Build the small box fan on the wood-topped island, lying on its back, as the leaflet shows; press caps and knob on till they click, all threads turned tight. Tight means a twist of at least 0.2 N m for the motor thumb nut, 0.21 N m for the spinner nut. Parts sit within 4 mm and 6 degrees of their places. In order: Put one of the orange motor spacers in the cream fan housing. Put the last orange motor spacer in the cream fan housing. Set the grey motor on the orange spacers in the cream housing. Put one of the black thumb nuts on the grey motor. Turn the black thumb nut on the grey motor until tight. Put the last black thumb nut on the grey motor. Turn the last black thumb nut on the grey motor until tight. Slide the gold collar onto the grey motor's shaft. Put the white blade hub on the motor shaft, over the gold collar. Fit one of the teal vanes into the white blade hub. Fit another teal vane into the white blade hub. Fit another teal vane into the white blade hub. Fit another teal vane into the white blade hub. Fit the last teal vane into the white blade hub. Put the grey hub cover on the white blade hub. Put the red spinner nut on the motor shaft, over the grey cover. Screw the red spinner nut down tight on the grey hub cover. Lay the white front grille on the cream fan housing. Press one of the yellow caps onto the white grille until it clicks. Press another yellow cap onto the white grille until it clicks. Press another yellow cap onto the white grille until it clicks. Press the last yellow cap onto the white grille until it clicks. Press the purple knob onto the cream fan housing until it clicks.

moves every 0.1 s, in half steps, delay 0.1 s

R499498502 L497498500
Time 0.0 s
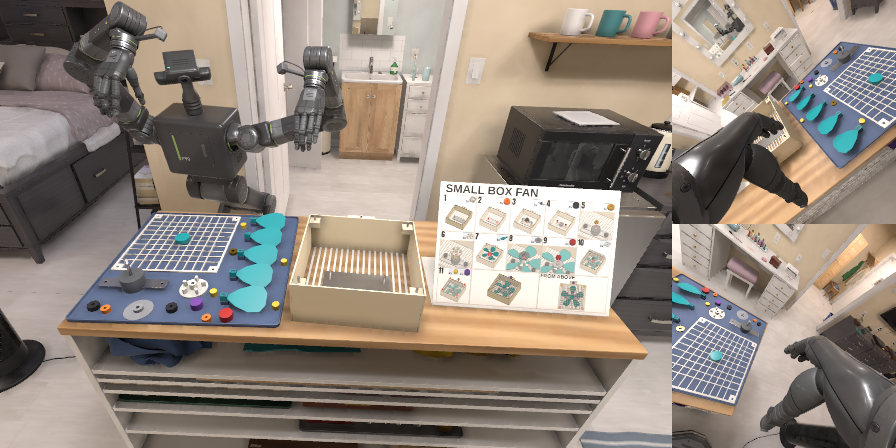C533 R362570497500600500481500402096t515488623i521606624m504606625r487607622l472604602e304555557 L481590499500600500518500598096t515512623i521394624m504394625r487393622l472396602e500595576

R499492504e502504489 L497490503
R499476507e502506470 L498476506e502480507
R498458506497500500500e505500461 L499456507497500500500e502460513
R498444506e515492462 L498444506e501442514
R497438503e522488469 L499438504e497432513
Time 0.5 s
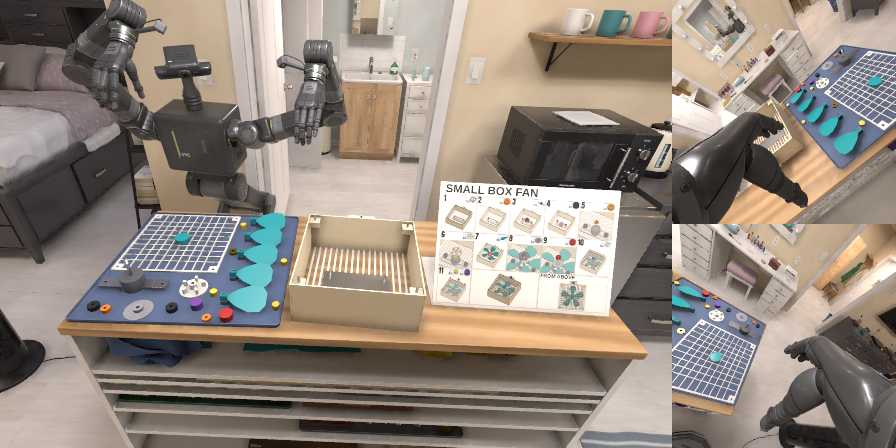C533 R362564497500600499481499402096t515488623i521606624m504606625r487607622l472604602e304555553 L481585499499600499518501598096t515512623i521394624m504394625r487393622l472396602e500591577

R499442502e525484474 L499440502e496432510
R497450497e523482480 L497446497e498438509
R497458497e520484480 L495456496e500446506
R494468495503500500500e513484482 L497464495501500498500e503454505
R497482495e506488487 Le504472501
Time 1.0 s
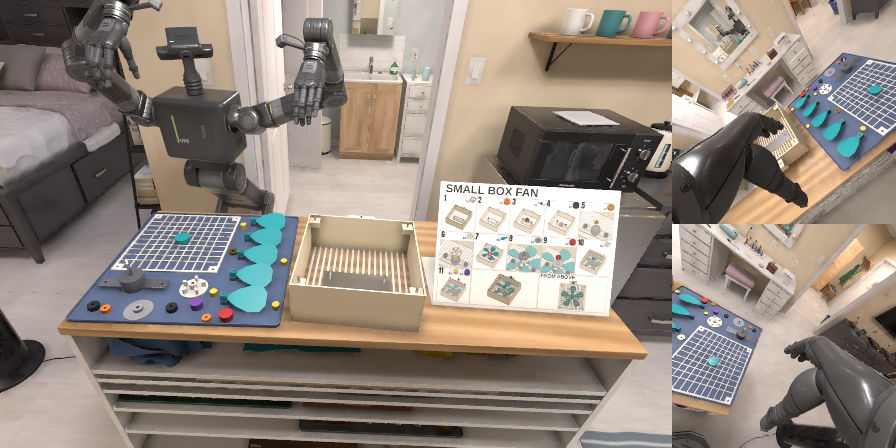C533 R362552497500600499481499402096t515488623i521606624m504606625r487607622l472604602e308551547 L481572499500600499518501598096t515512623i521394624m504394625r487393622l472396602e499575580

L497494497
R497502497
hold
hold
L497494500500500500500
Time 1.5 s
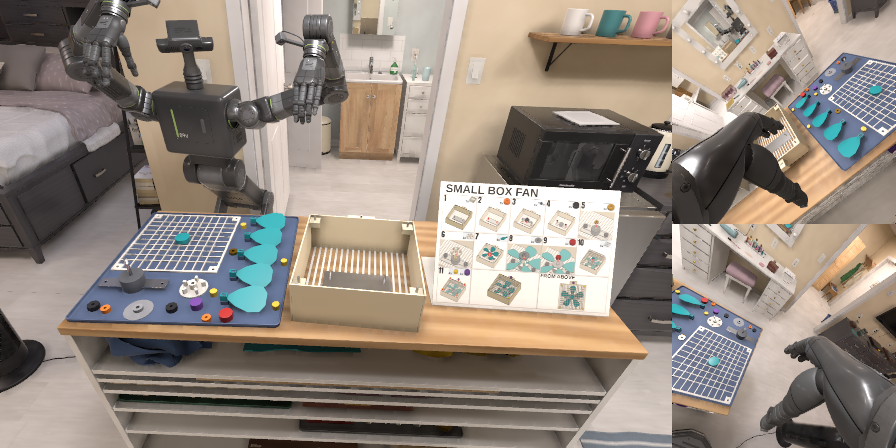C533 R362551496500600500481500402096t515488623i521606624m504606625r487607622l472604602e308550545 L481571499500600500518500598096t515512623i521394624m504394625r487393622l472396602e500571580

hold
B502504504
B504511509
B507519514
B509525519
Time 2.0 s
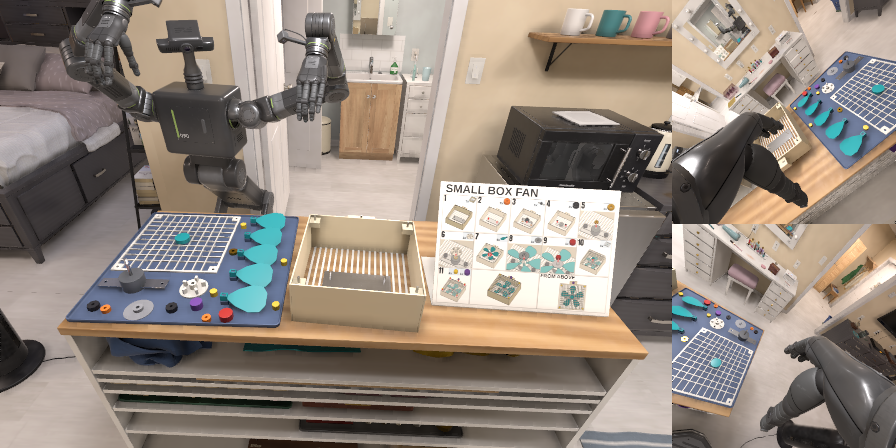C533 R367551495500600500484500401096t515488623i521606624m504606625r487607622l472604602e314550542 L486570499500600500516500599096t515512623i521394624m504394625r487393622l472396602e504571581

L504502498 B511532525
B513537530
B515544534
B517548538
L500498500 B518552541
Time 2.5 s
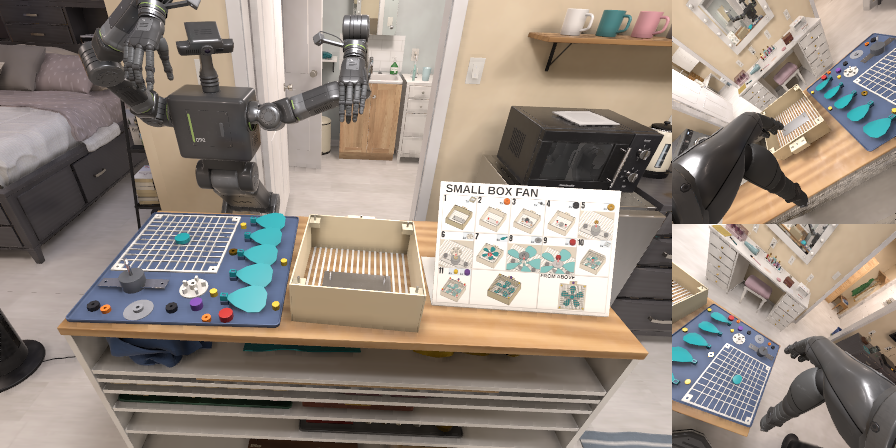C533 R396551486500600500493500400096t515488623i521606624m504606625r487607622l472604602e334550529 L513571502500600500506500600096t515512623i521394624m504394625r487393622l472396602e520571585

R500498500 B519556544
B519558545
B520560547
B520561548
B520561548
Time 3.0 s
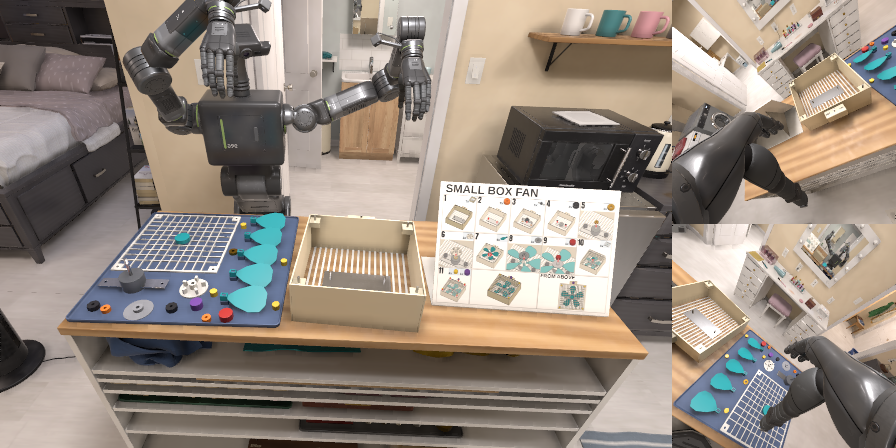C533 R449551476500600500512500401096t515488623i521606624m504606625r487607622l472604602e384550507 L562571514500600500488500599096t515512623i521394624m504394625r487393622l472396602e556571598

B520560547
B520559546
B519556544
B518553542
B517547538
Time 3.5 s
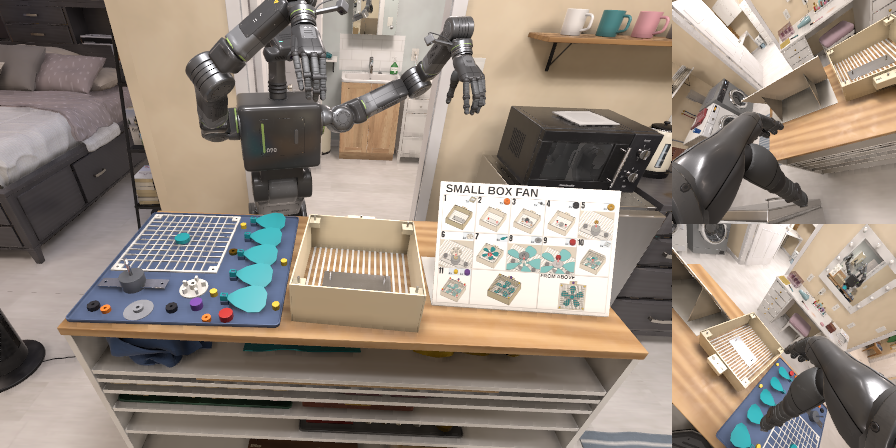C533 R495551476500600500527500404096t515488623i521606624m504606625r487607622l472604602e420550497 L600571531500600500473500596096t515512623i521394624m504394625r487393622l472396602e578571611

B515544534
B513539530
B511532525
B510526521
B507519515
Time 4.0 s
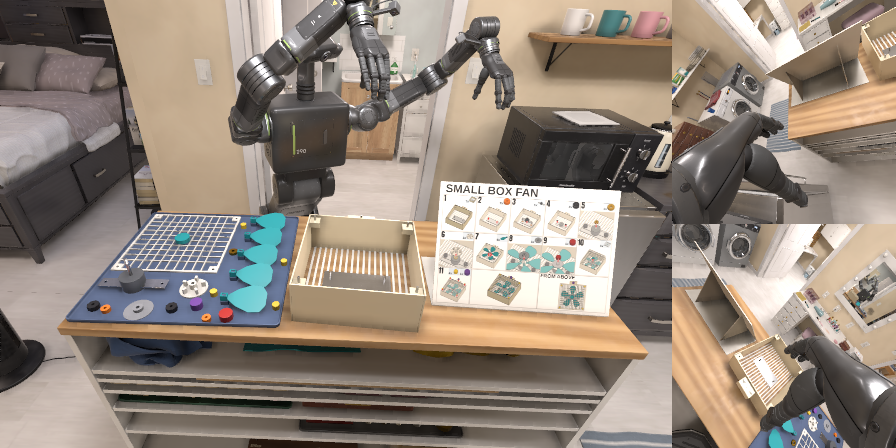C533 R530551482500600500538500408096t515488623i521606624m504606625r487607622l472604602e457550493 L628571548500600500462500592096t515512623i521394624m504394625r487393622l472396602e599571627

B505513510
hold
hold
hold
hold
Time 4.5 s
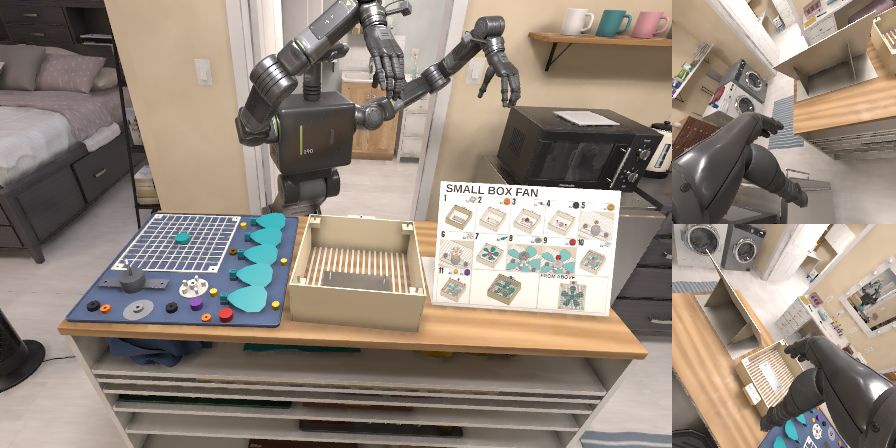C533 R534551482500600500540500408096t515488623i521606624m504606625r487607622l472604602e462550492 L631571551500600500460500592096t515512623i521394624m504394625r487393622l472396602e601571629

hold
hold
hold
hold
Rm500499500
Ri498500500m500488501r500494501l500499500
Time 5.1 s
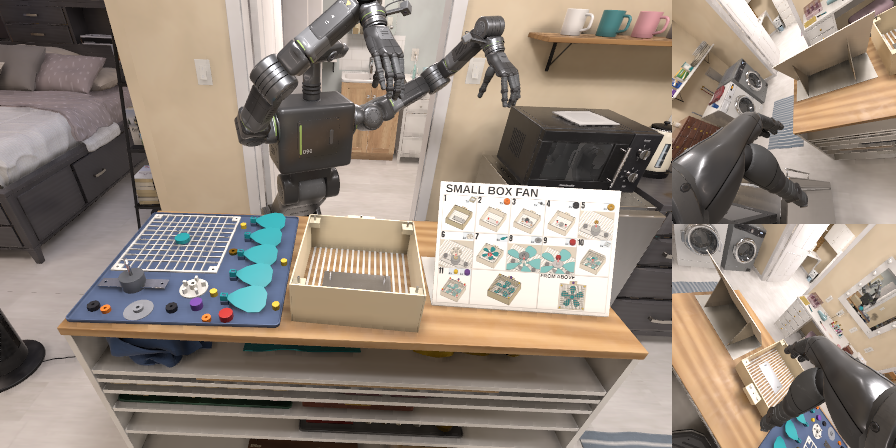C533 R534551483500600500540500408096t515488623i521606624m504606625r487607622l472604602e462550493 L631571551500600500460500592096t515512623i521394624m504394625r487393622l472396602e601571629

Ri496500500m500457488r500467498l502482507
Ri495500500m501443464r502439474l505451500
Rm502458455r502446453l507438474
Ri498500500m502482467r504472453l505458452
Rm501496487r501494474l503486463
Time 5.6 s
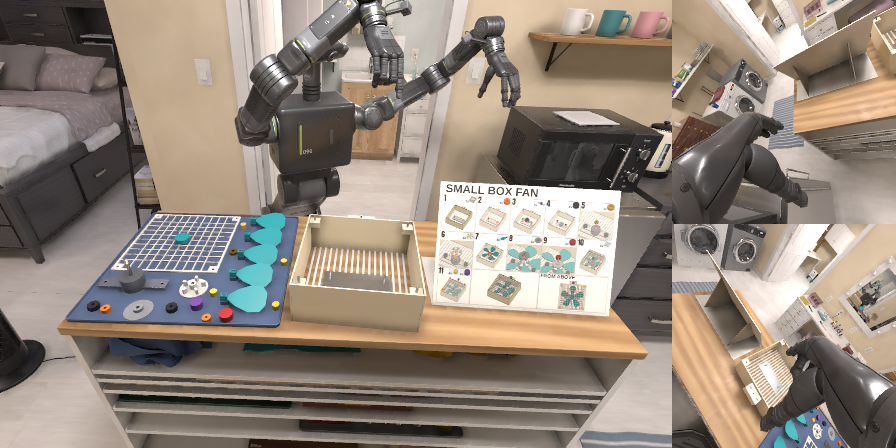C533 R534550483500600500540500408072t515488623i516604624m506545582r490540578l478538578e462550493 L631571551500600500460500592096t515512623i521394624m504394625r487393622l472396602e601571629

Rm500498493r500499492l500502483
Rm500500495r500500498l500501496
R497492497t500505501i500495501r500501496l501500497
R495474496t500510502i500490502e497476521 L495498496
R485462490500504500500t500512501i500488501e485464529 L493496496
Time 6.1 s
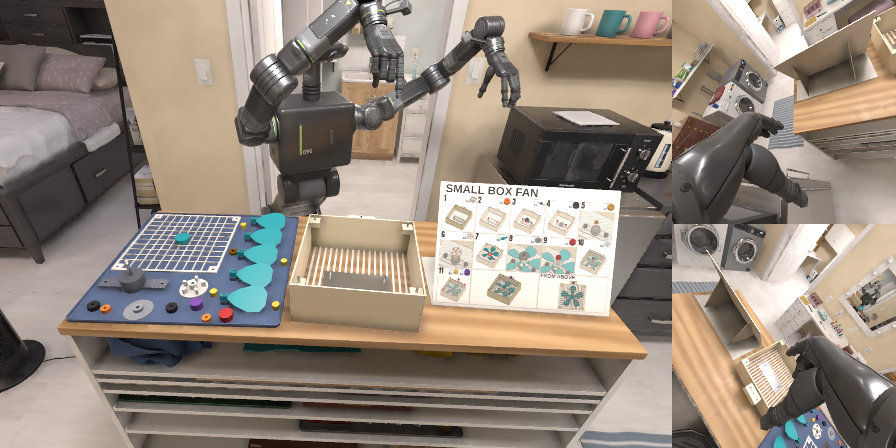C533 R534550483500600500540500408067t515491624i515602625m506544574r490540568l479539561e463550493 L631571551500600500460500592096t515512623i521394624m504394625r487393622l472396602e601571629

R465464480500508500500t500511499i500487495r500500499e465460522 L487494497
R440482466500514500500t500510494i500489491e438472501 L481494497
R415508452501518498500t499511488i500489484e407480482 L474492493
R398536440500522500500t501511484i501490487e384488475 L470490492
R389558435500524500500t501510487i501490492e369490483 L465488491
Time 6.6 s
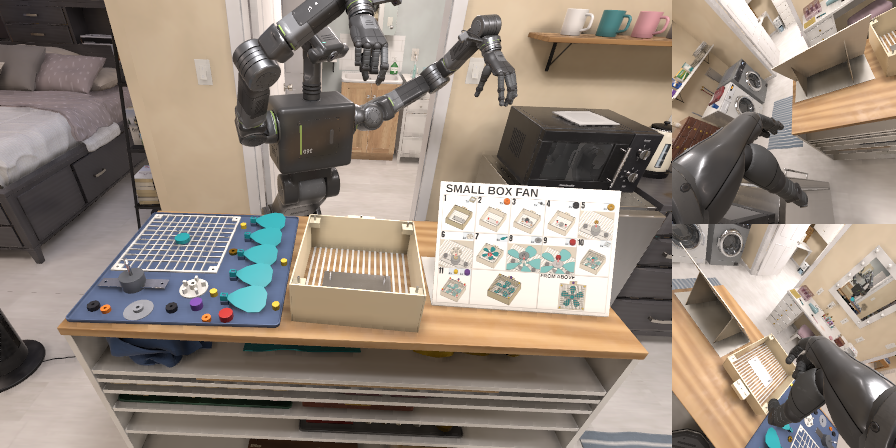C533 R519547475500600500528500404033t516513613i516578610m506544574r490540566l479539560e445542494 L627569551500600500460500592096t515512623i521394624m504394625r487393622l472396602e601570630

R387572435500526500500t501512493i501490498e370498487 L461488493
R387576438503526500500t500504498i500500499e381518481 L458488493
R387576438503526500500t500508498i501494498m500500498r500500498l500501498e392534474 L456486493
R387576435502526501500t500501500i500498500m500499500r500500499l500501500 L450486491
R387576435500526500500t500501500i500497501m500500501r500500501 L445484489
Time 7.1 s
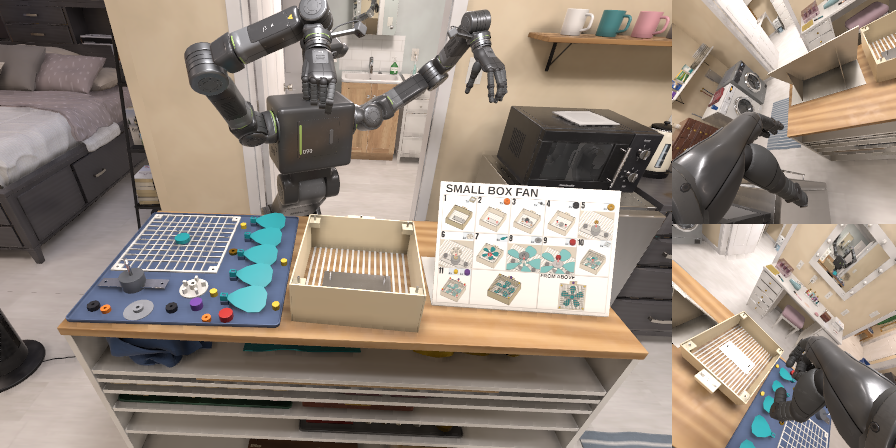C533 R492565460501600500507500400017t516524606i517569607m506544573r490540565l479539559e416547489 L617566549500600500460500592096t515512623i521394624m504394625r487393622l472396602e599567631

R387576435500526500500t501500501r500500501l500500501 L443482490
R388574436500526500500t501506498i501493497m500500499r500500499l500500499e412554494 L443480490
R388574436500526503500t500501500i500499500m500499500r500500499l500499500 L440480490
R390574438500526503500i500502501m500500501r500500501 L437482490
R390574438500526500500t500498501m500500501r500500501 L437482490
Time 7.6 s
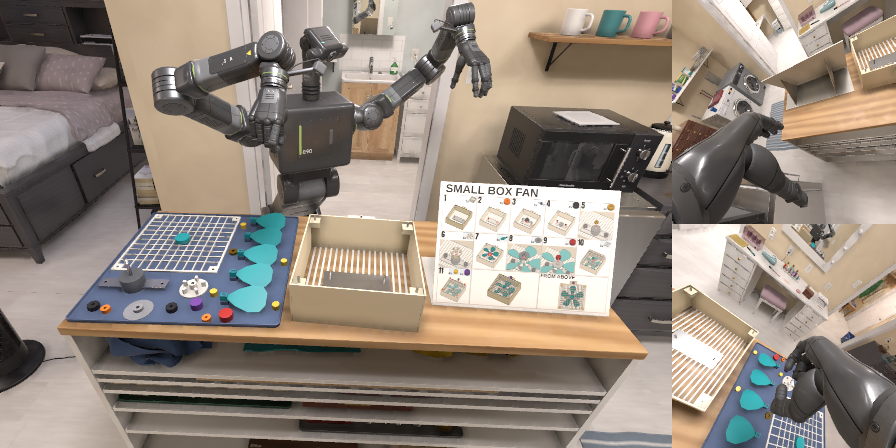C533 R467582447500600500488500401013t517526606i517566607m506543574r490540565l479539559e399558488 L604563548500600500460500592096t515512623i521394624m504394625r487393622l472396602e595562631

R388576436500526500500e428560512 L437482490
R388574436500526500500e435556517 L438480488
R390574438500526503500e442554518 L440482490
R390576438499526502500e447556518 L440482490
R390576438499526502500 L441482491
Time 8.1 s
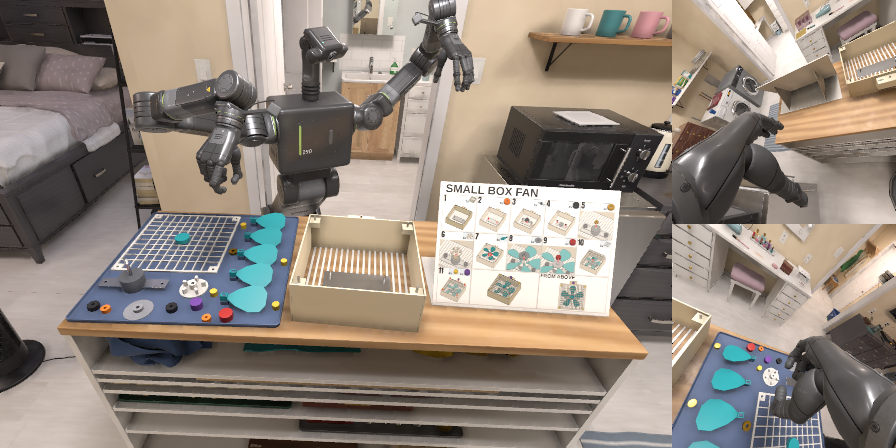C533 R437602431500600500464500407016t517525606i517569608m506543574r490540566l478539560e379575491 L587558545500600500460500592096t515512623i521394624m504394625r487393622l472396602e589553632

R390576438500526500500 L441482491
R390576438500526500500 L444482491
R390574438500526500500 L447484491
R390574438499528502500 L451484492
R391574439499528502500 L456486493
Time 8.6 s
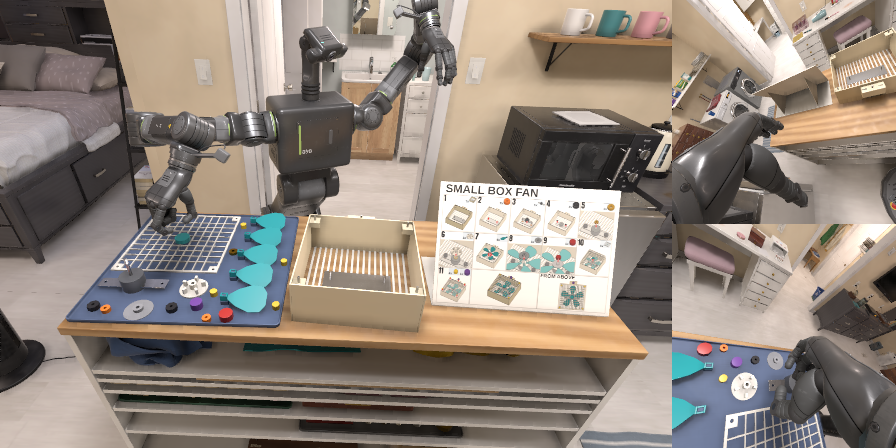C533 R412619418501600501447501415016t517525606i517569608m506543574r490540566l478539560e372585495 L574554544501600500460500592096t515512623i521394624m504394625r487393622l472396602e583547631

R392574438499526502500 L458486493
R392574438499526502500 L463488494
R395572437499524502500e508510488 L468490494e492488488
R400568441499524502500 L473492495e502492486
R414562449497520500500 L478494494e505494486
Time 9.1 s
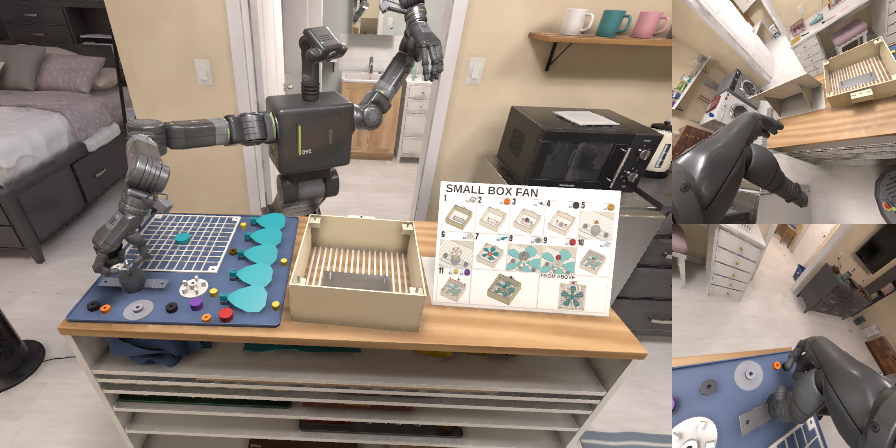C533 R382639402500600501428501430016t517525606i517569608m506543574r490540566l478539560e372591493 L563551542500600500460500592096t515512623i521394624m504394625r487393622l472396602e578542629

R436562460497516500500 L484494497e502494489
R461558474497510500500 L489494498e503496487
R483548485499506502500 L493494499e506498490
R498532493 Le506500490
L501500498
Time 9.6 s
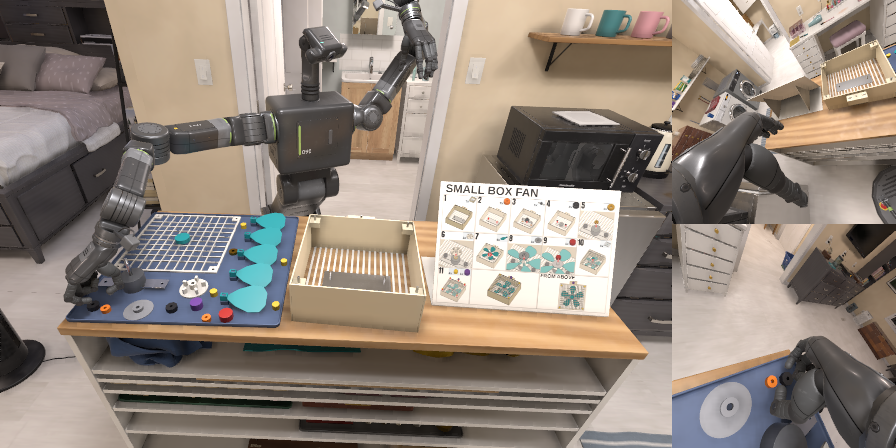C533 R372651396500600501423500436016t517525606i517569608m506543574r490540566l478539560e375593490 L560550542500600500460500592096t515512623i521394624m504394625r487393622l472396602e579541626

hold
R504498501
hold
L503500500
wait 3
R504496498 L506500500
hold
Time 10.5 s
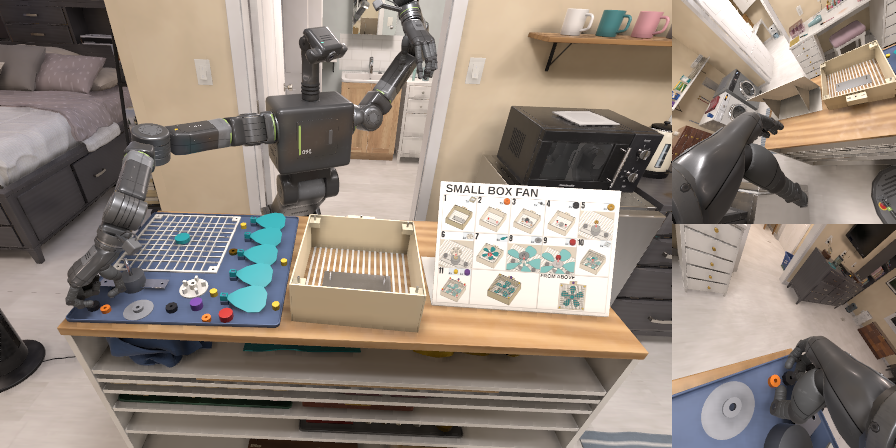C533 R372653396500600500423500436016t517525606i517569608m506543574r490540566l478539560e376594489 L560550542500600500460500592096t515512623i521394624m504394625r487393622l472396602e580541626

hold
hold
hold
R503506500
R503514503
R503524503
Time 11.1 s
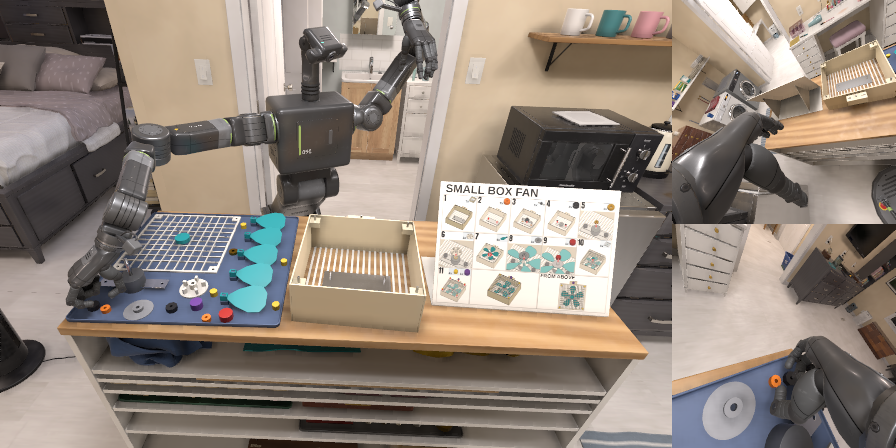C533 R373653396500600500423500436016t517525606i517569608m506543574r490540566l478539560e376594489 L560550542500600500460500592096t515512623i521394624m504394625r487393622l472396602e580542626

R502526501
R503524500
R503518500
R503510500
hold
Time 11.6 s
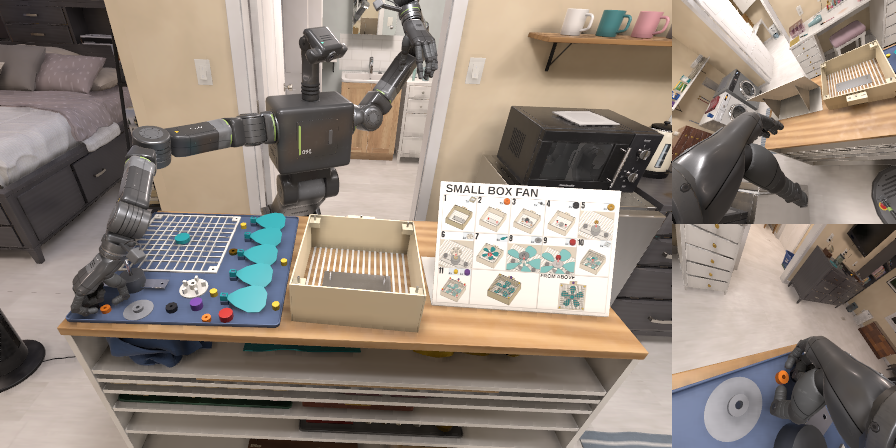C533 R373659397500600500423500436016t517525606i517569608m506543574r490540566l478539560e376596489 L560550542500600500460500592096t515512623i521394624m504394625r487393622l472396602e580542626

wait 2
Rt500505500i500495500
hold
Ri500495500
Ri501495500
Ri501495500
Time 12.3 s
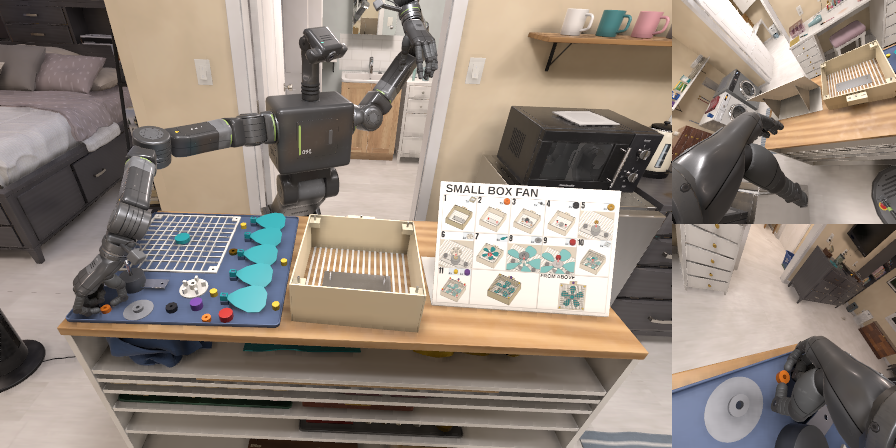C533 R373659397500600500423500436009t517529606i517564608m506543574r490540566l478539560e376596489 L560550542500600500460500592096t515512623i521394624m504394625r487393622l472396602e580542626

Rt501502500i501494500
Rt500499500i500499499
Rt500502499i500497498m500500499r500500499l500501499
Rt501505497i501495496m500500497r500500497l501500497
Rt501504498i501496498l501501497
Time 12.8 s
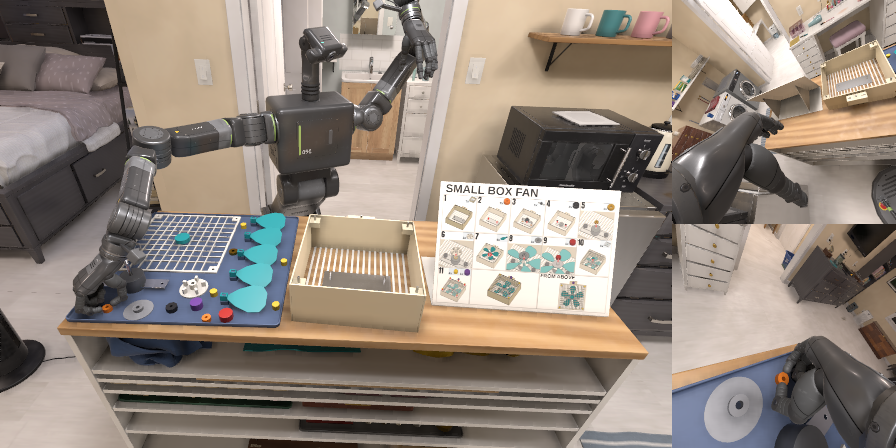C533 R373659397500600500423500436007t517530606i518560608m506543574r490540566l478539560e376596489 L560550542500600500460500592096t515512623i521394624m504394625r487393622l472396602e580542626

Rt501504498m500500497r500500497
Ri500495498m500500497r500500497l501500497
Rt500505497i501494497m500500497r500500497l500500498
Rm500500497r500500497l500500498
Rm500500497r500500497l500500498
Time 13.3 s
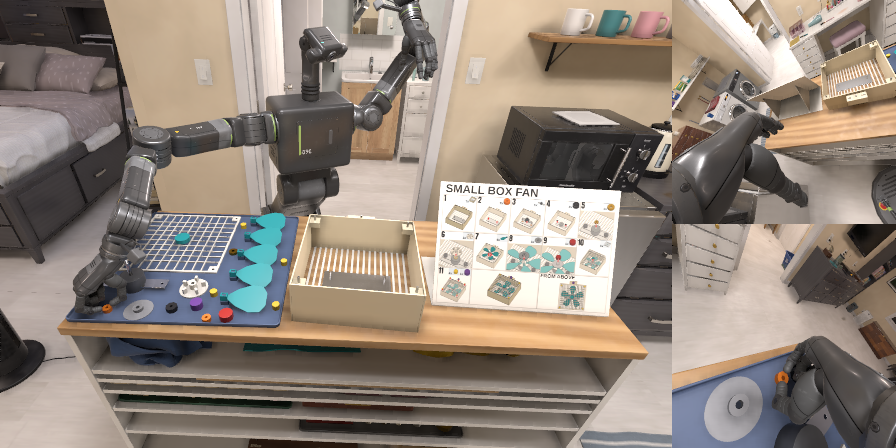C533 R373659397500600500423500436006t518531607i518560608m506543569r490540561l479539555e376596489 L560550542500600500460500592096t515512623i521394624m504394625r487393622l472396602e580542626

R503498500
R504486498m500500497r500501498l500501498
R510468501
R523446504
R542432510500498500500m500501498r500501499l500501499
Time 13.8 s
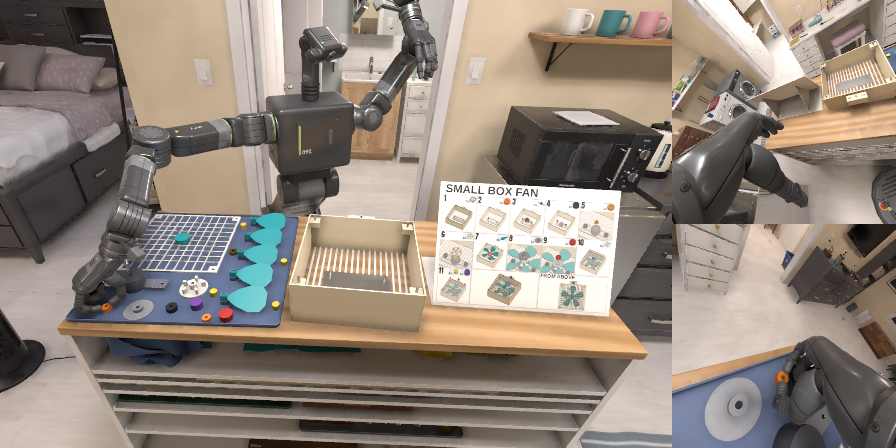C533 R373657396500600500423500436005t517531607i519561608m506543565r490541558l478540552e376595489 L560550542500600500460500592096t515512623i521394624m504394625r487393622l472396602e580542626

R575436518
R604448524500496500500e508478497
R627460529500494500500m500501500r499501499e516474490
R634466530
R637470532503496500500
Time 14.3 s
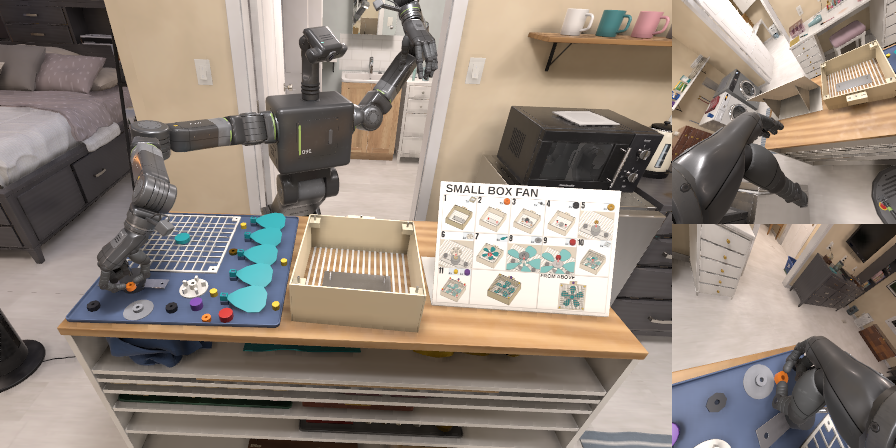C533 R392643401500600499424500434006t517532607i519561608m506545563r490542557l478541551e376591489 L560550542500600500460500592096t515512623i521394624m504394625r487393622l472396602e580541626

R637470532503494500500
R638470534e552470468
R638470534500494500500
R638468534500494500500
R641468533
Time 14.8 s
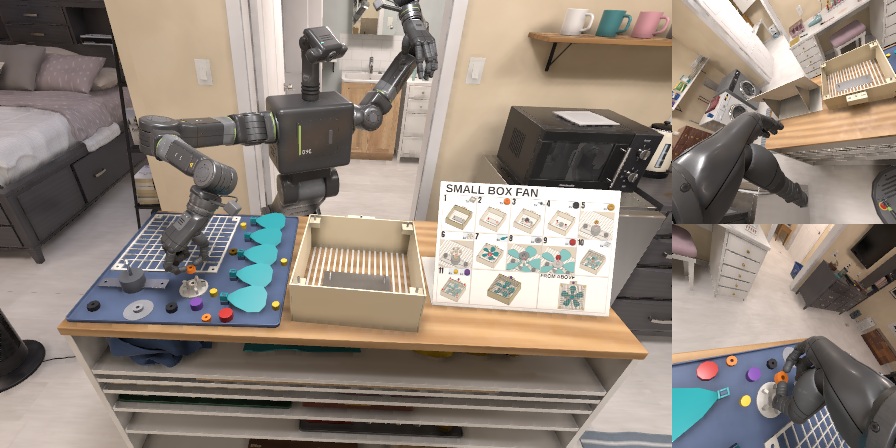C533 R424636408500600499427500432006t517532607i519561608m506545563r490542556l478541551e387585482 L560550542500600500460500592096t515512623i521394624m504394625r487393622l472396602e580541626

R637470532503494500500e583472466
R637468532e590468470
R637468532500494500500e595472474
R638470534500494500500e602474478
R638478534500494500500
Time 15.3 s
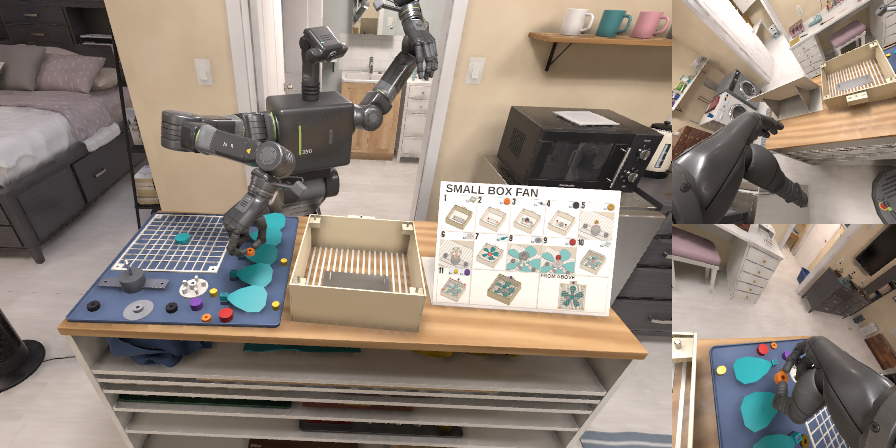C533 R461628417500600500431500428006t517532607i519561608m506545563r490542556l478541551e412577473 L560550542500600500460500592096t515512623i521394624m504394625r487393622l472396602e580541626

R638484534500494500500 L503498500
R637506532501494498500
R628528530e610508496
R606558524500496500500
R579580519500496500500
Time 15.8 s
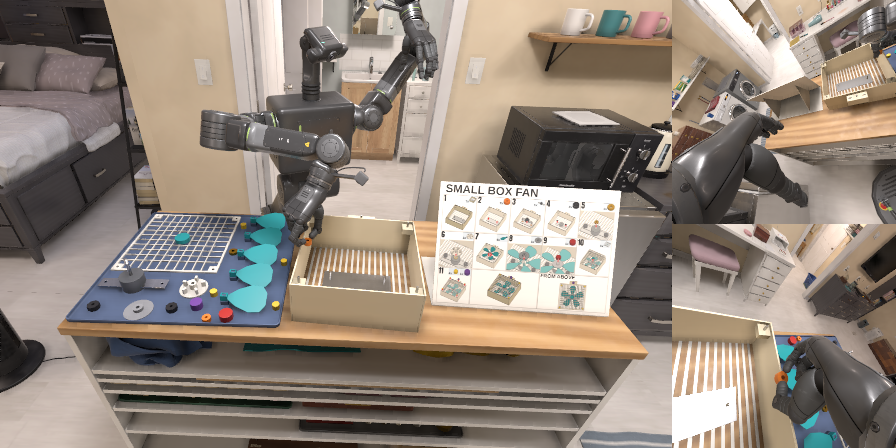C533 R490628424500600500434500425006t517532607i519561608m506545563r490542556l478541551e433577471 L560550542500600500460500592096t515512623i521394624m504394625r487393622l472396602e580541626

R546588511t501505496i501494498r500501499
R522580506
R507562501
R503544500
R500524500
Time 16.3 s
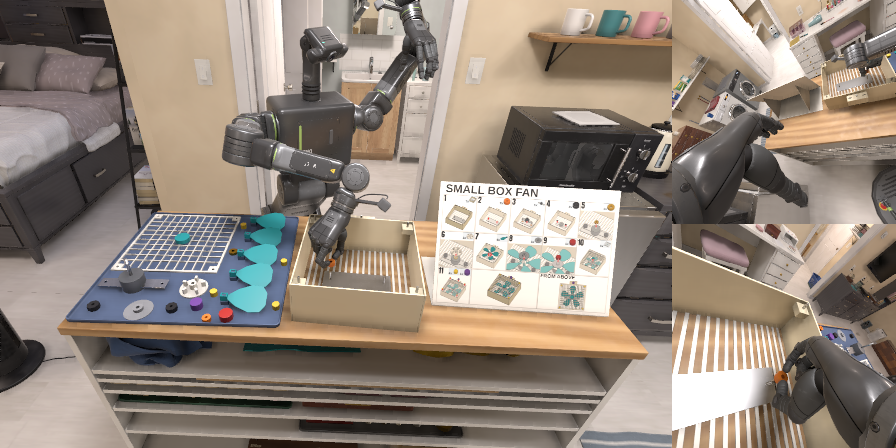C533 R502646426500600501435500424006t518533606i519561609m506545563r490543556l478541551e444586469 L560550542500600500460500592096t515512623i521394624m504394625r487393622l472396602e580541626

hold
hold
hold
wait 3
R498500499
Rt500503498i500492495
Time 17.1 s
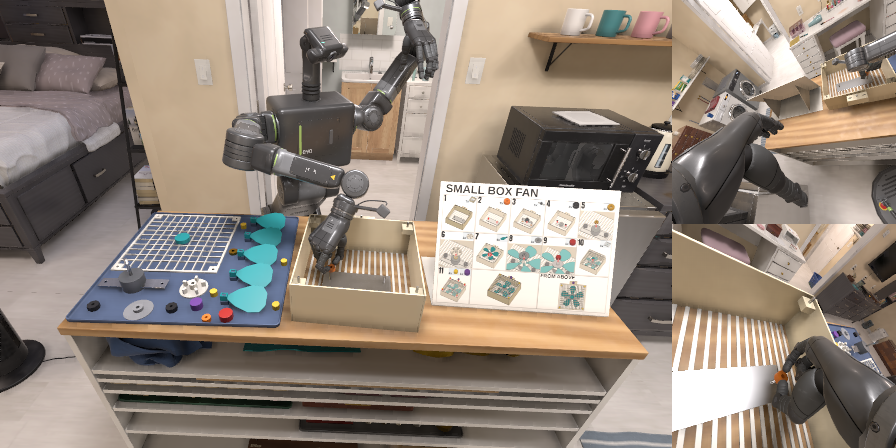C533 R502649426500600500435500424005t518533605i519562609m506545563r490543556l478541551e444588469 L560550542500600500460500592096t515512623i521394624m504394625r487393622l472396602e580541626

hold
hold
Rt500500499i501496498
Rt500499499i501497498m500500501r500500501
Rm500499502r500500502l501500501
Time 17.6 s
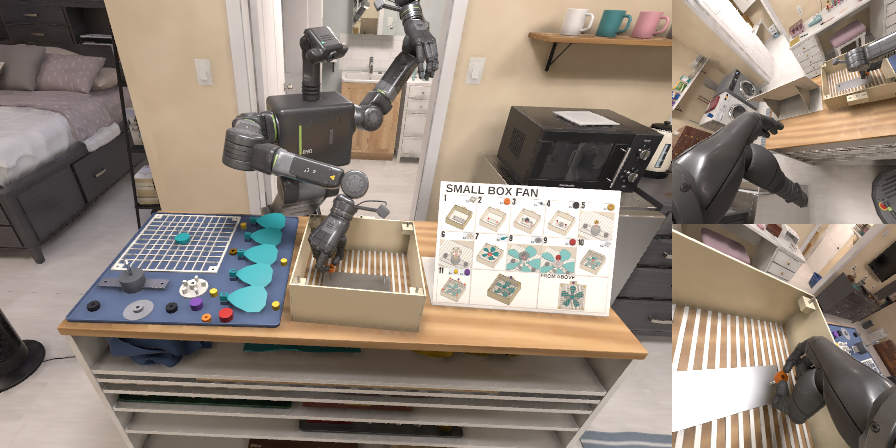C533 R502649426500600500435500424006t518531606i518561608m506545563r490543556l478541551e444588469 L560550542500600500460500592096t515512623i521394624m504394625r487393622l472396602e580541626

Rr500499502
Rt500503499i500496499l501499502
hold
hold
hold
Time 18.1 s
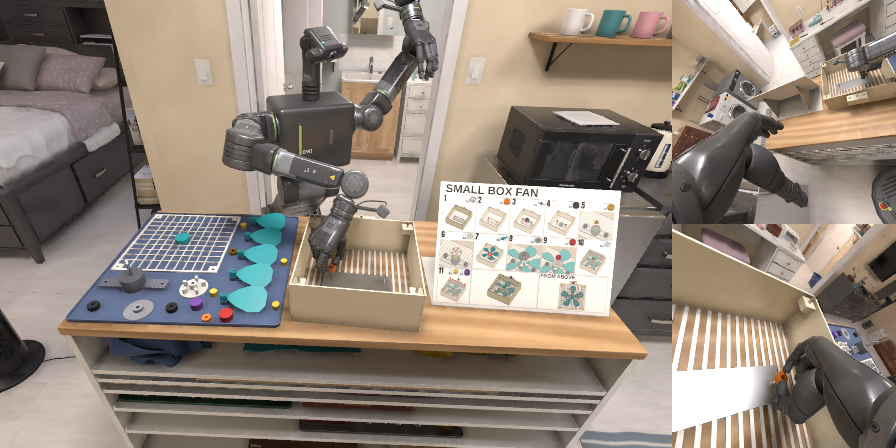C533 R502649426500600500435500424006t518532606i518561609m506544565r490542558l479540553e444588469 L560550542500600500460500592096t515512623i521394624m504394625r487393622l472396602e580541626

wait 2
R499500502
R497502500
R497504500
R497506500
R499508502
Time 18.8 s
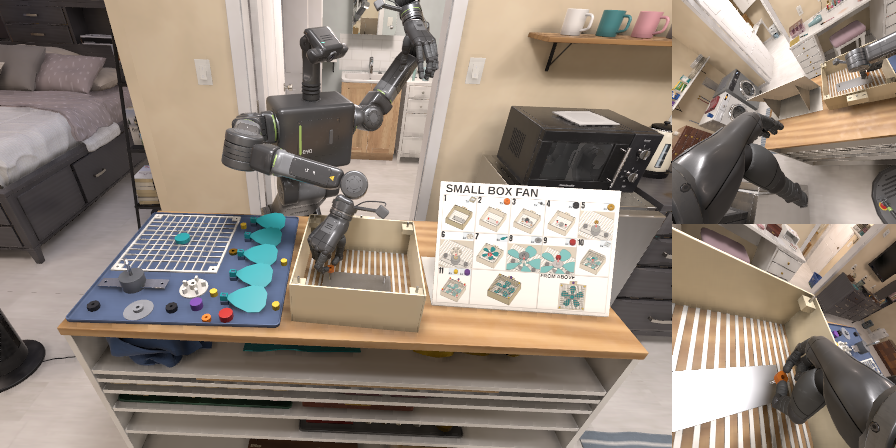C533 R501650427500600500435500424006t518532606i518561609m506544565r490542558l479540553e444588469 L560550542500600500460500592096t515512623i521394624m504394625r487393622l472396602e580541626

R500508500
R500508500
R500510500
R500512500e504496501
R500512500e503502500
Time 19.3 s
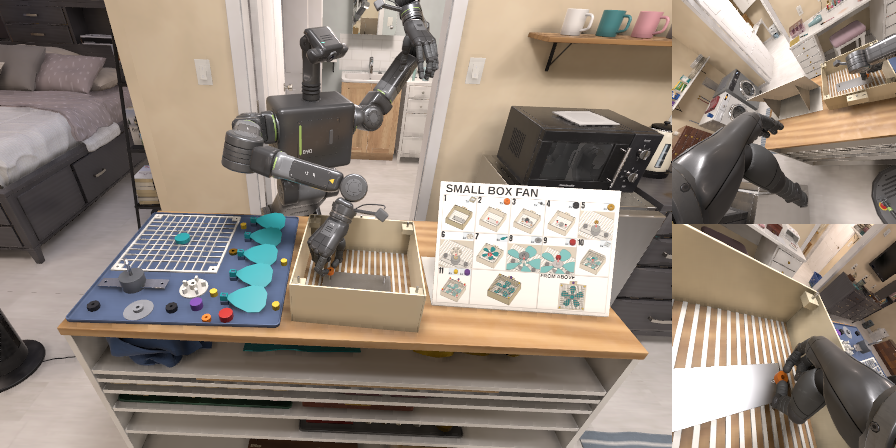C533 R501652427500600500435500424006t518532606i518561609m506544565r490542558l479540553e444589469 L560550542500600500460500592096t515512623i521394624m504394625r487393622l472396602e580541626

R502510501t499501499m500500501r500500501e503504500
R502512501e501510498
R500512500e503504500
R500514500
R502510501
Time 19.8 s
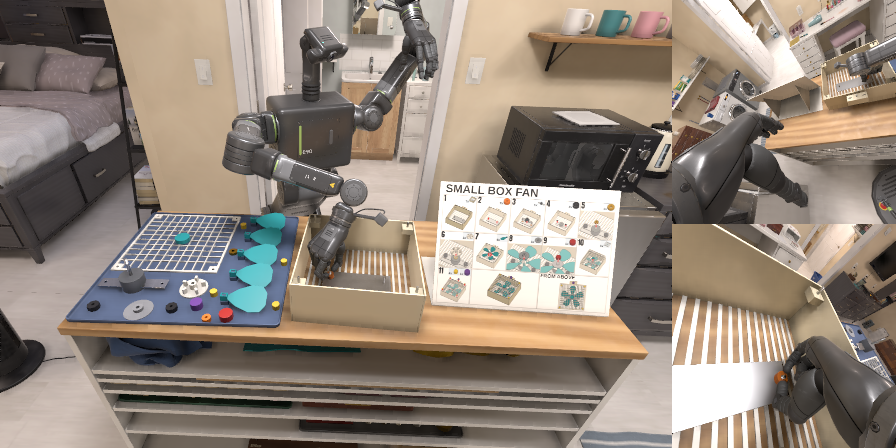C533 R501656427500600500435500424006t517532606i518561609m506544566r490542559l479540553e444590469 L560550542500600500460500592096t515512623i521394624m504394625r487393622l472396602e580541626

R502512501
R502510501
hold
R500498500t500502499i501495498
Rt500503498m500500499r500501499l500501499
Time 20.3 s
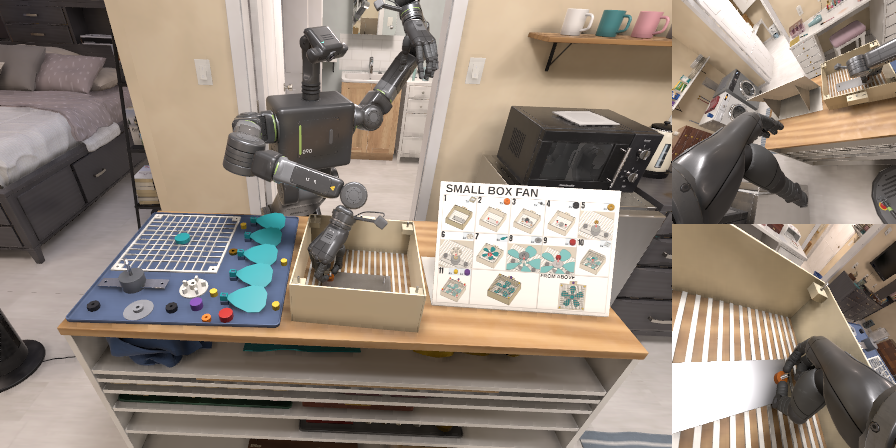C533 R501657427500600500435500424006t517532606i518560608m506544566r490542559l479540553e444591469 L560550542500600500460500592096t515512623i521394624m504394625r487393622l472396602e580541626

Rr500501498
Ri501494497l500501499
Rm500501499l500500499
hold
Rt500502499i501495498m500500499
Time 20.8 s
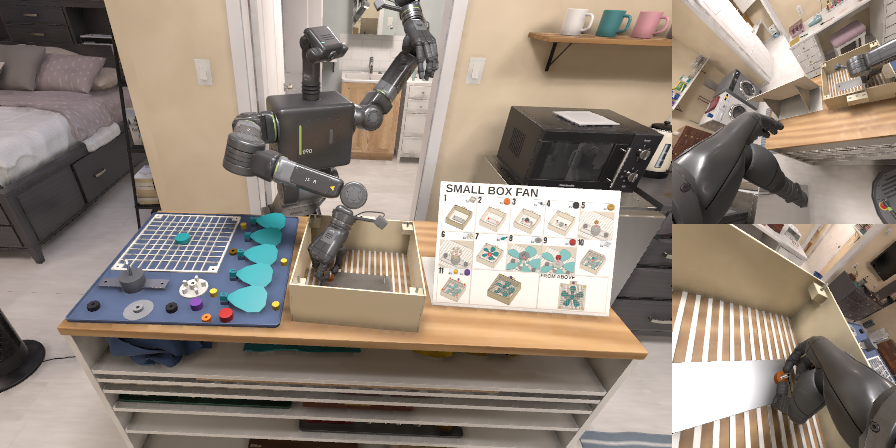C533 R501657427500600500435500424006t517532607i518561608m506545564r490543557l478541552e444591469 L560550542500600500460500592096t515512623i521394624m504394625r487393622l472396602e580541626

Rt500501499i500498499m500499500
Rt500499500i500501500
Rm500500501
R500498500t500497500i500502500
R500482500t500494501i499507500m500500504r500500502l500500502
